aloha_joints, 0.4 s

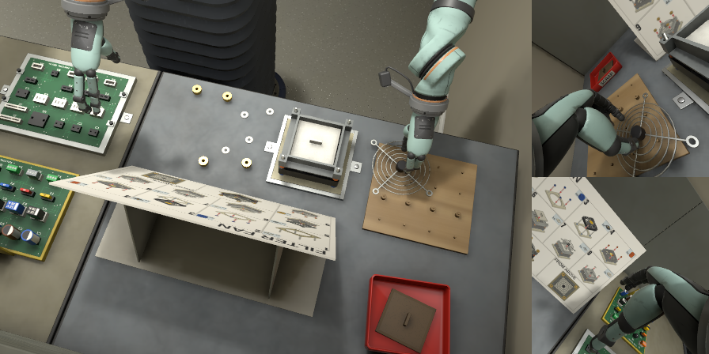R joints 121 25 -119 104 -126 59 -81, 462 15 245, 0 0 -100, 100 0 0, 81, tips 13 -10 103, 18 89 104, 3 90 105. L joints -10 70 -10 93 62 -42 37, 372 540 54, 0 0 -100, -98 -21 0, 21, tips 13 -16 105, 13 -62 105, 5 -36 62. Torso joints 375. Base. Camera 841 386 933, -38 -10 -92, -25 97 0
[-0.177, 1.217, -0.173, 1.630, 1.091, -0.737, 0.652, 0.26, 0.013, -0.016, 0.105, 0.013, -0.062, 0.105, 0.005, -0.036, 0.062, 2.120, 0.440, -2.075, 1.817, -2.197, 1.028, -1.409, 1.00, 0.013, -0.010, 0.103, 0.018, 0.089, 0.104, 0.003, 0.090, 0.105, 0.375, 0.000, 0.000, 0.000]

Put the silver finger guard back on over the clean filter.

[-0.147, 1.147, -0.210, 1.559, 1.034, -0.685, 0.605, 0.25, 0.013, -0.017, 0.105, 0.013, -0.062, 0.105, 0.006, -0.036, 0.062, 2.121, 0.440, -2.076, 1.818, -2.198, 1.028, -1.409, 1.00, 0.013, -0.010, 0.103, 0.018, 0.089, 0.104, 0.003, 0.090, 0.105, 0.375, 0.000, 0.000, 0.000]
